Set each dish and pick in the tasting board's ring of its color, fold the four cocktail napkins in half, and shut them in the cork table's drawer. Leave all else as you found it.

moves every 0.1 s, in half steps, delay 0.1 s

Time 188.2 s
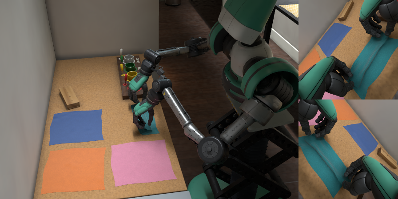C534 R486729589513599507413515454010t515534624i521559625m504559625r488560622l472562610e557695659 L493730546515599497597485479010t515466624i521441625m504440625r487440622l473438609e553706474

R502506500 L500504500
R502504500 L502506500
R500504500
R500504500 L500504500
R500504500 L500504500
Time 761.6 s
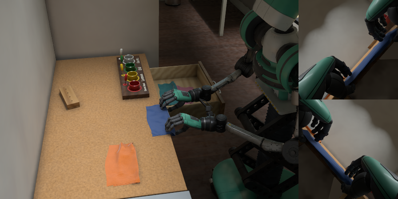C534 R515741589421560490445423468023t516527625i521565626m504565625r487566621l472567609e629725660 L520741548421560490561578483022t515473624i521437625m504433625r487435622l472434609e636722490

R504496500t499505500i500494500m500495500r500496500l500495500 L504496500t500496500i500505500m500504500r500505500l501505500
R504496500t499505500i500493500m500495500r500496500l500495500 L504496500t500495500i500507499m500504500r500505500l501505500
R504496500t500505500i500493500m500495500r500496500l500495500 L504496500t499495500i500507499m500504500r500505500l500505500
R504496500t500505500i500493500m500495500r500496500l500495500 Lt499495500i500506500m500504500r500505500l500505500
R502496500t500505500i500493499m500494500r500496500l500495500 L504498500t500495500i500507500m500505500r500505500l500505500
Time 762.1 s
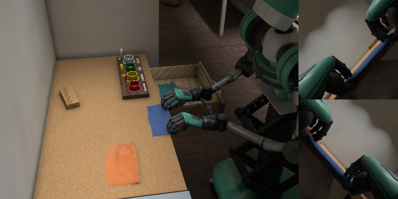C534 R516740589421560490445423468008t515534625i521556626m504557626r487561621l472560609e629725660 L521740548421560490561578483010t515466625i521443626m504439625r487442622l473441609e637722490

R502496500t500505500i500492498m500494500r500496500l500495500 L504496500t500495500i500508499m500505500r500505500l500505500
R502496500t500506500m500494500r500495500l500495500 Lt500494499i500506498m500505500r500506500l500505500
Rt500507500m500494500r500495500l500495500 Lt500493499i500505498m500505500r500506500l500505500
Rt500509499r500495500l500495500 Li500503499m500505500
Rt501512496i499494498m501496498r500493500 Lt500496499m500505500
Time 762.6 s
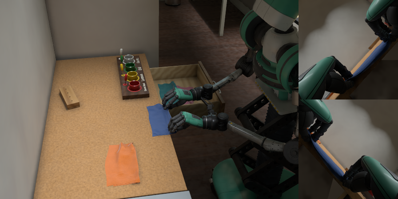C534 R517739589421560490445423468000t515537626i521550626m504550627r487554621l472552609e629725661 L522739548421560490561578483002t515464625i521446627m504446625r487450622l472449609e637722490

Rt502520493i499489496m501494496 Lm500505500
Rt503526489i498486494m501492495 Lt500494498i499505498m500501499
Lt501486496i499510497m500502498r500501500
Lt502479493i499514495m500504497
Lt502474490i498516494m500506497
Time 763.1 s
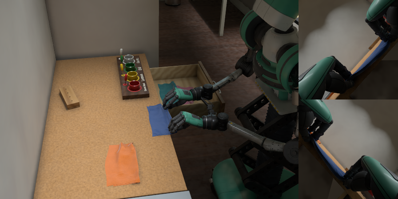C534 R517739589421560490445423468000t513539625i519551626m503549626r487547621l472549609e629725661 L522739548420560490561578483001t515463625i521447626m504449626r487453622l472451609e637722490

Ri501485494
hold
Li501515494
hold
hold
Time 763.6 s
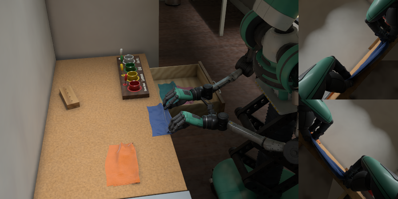C534 R517739589421560490445423468000t514540625i522550626m503549626r487547621l472549609e629725661 L522739548420560490561578483000t514462625i518448626m504449625r487453622l472451609e637722490

hold
hold
R500492500 L500496498500500498500
R500482500 L500486498
R498466500500502498500 L498470500500500498500
R496458500500502496500 L496456500500500496500e486492486
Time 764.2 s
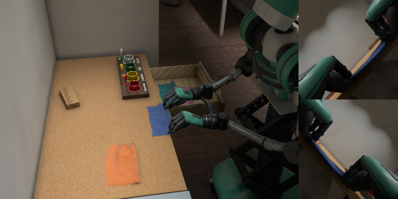C534 R517738589421560490445423468000t514540625i522550626m503549626r487547621l472549609e629724661 L522738548421560490561577483000t516461625i522448626m504449625r487453622l472451609e637722489

R494456501501500492500 L494456499501500490500
R492464501502500486500 L494464499502500486500
R492468501502500482500 L492468499502500482500
R492470499502500480500 L492468499502500482500
R492468499502500482500 L490468499502500480500
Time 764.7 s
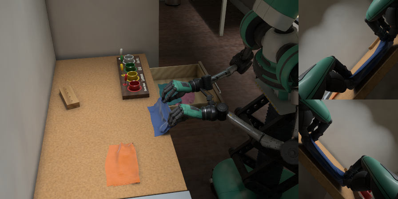C534 R515729589426567492438428468000t514540625i522550626m503549626r487547621l472549609e621722666 L521729548427567491568572484000t515460625i522447626m504449625r487453622l472451609e633720487

R492468499502500482500 L490468499502500482500
R492472499502500484500 L492470499502500484500
R492476499502500486500 L494478499501500488500
R496484500501500490500 L496484500501500490500
R498490500 L498490500
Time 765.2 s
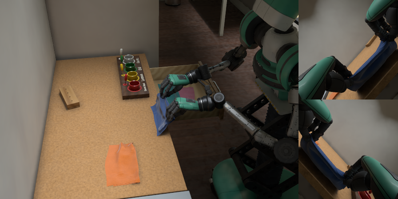C534 R514722589437577493429438467000t514540625i522550626m503549626r487547621l472549609e611719668 L519722548437577492577562485000t515460625i522447626m504449625r487453622l472451609e625718486

R500494500500500498500 L500494500
hold
R500498500
hold
hold
hold
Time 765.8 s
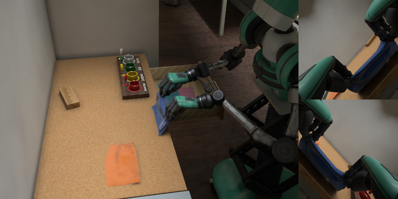C534 R514721589439579493427440467000t514540625i522550626m503549626r487547621l472549609e609718668 L518721548439579492579560486000t515460625i522448626m504449625r487453622l472451609e624717486

hold
R498494500500500496500 L498494500500500496500
R496488500501500492500 L496488500501500490500
R490476499502500484500 L490476499502500484500
R486470500503500478500 L488470499503500478500
R484466500503500474500 L486466498503500474500
R486470498503500472500 L486468498504500470500
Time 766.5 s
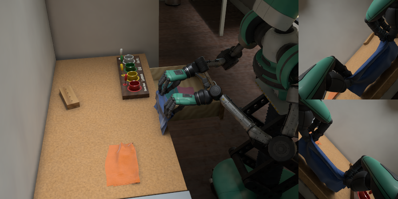C534 R512716589449586494420450466000t514540625i522550626m503549626r487547621l472549609e600716666 L517716547449585493585550487000t515460625i522447626m504449625r487453622l472451609e615715487

R484468498503500472500e438476478 L484466498504500470500
R482466498503500472500 L482466498503500472500
R482470498505500476500 L482470498503500478500e450474512
R484476498504500480500 L486476498502502482500
R490484499502500486500 L492482497502500486500
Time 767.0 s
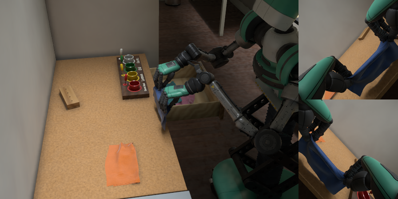C534 R509710588468595496412468465000t514540625i522550626m503549626r487547621l472549609e588711661 L514710547468595496594531488000t515460625i522447626m504449625r487453622l472451609e604710490

R494488499501500492500 L496490500501500492500
L498494500
hold
L500498498500500500500
L500500500
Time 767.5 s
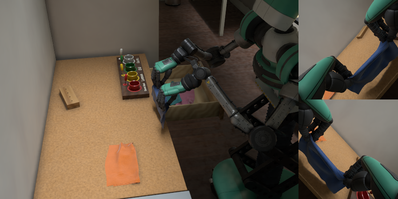C534 R508707588474597497410475465000t514540625i522551626m503549626r487547621l472549609e584709659 L513707547474596496596525487000t515459625i522447626m504449625r487453622l472451609e600708491

hold
hold
hold
hold
hold
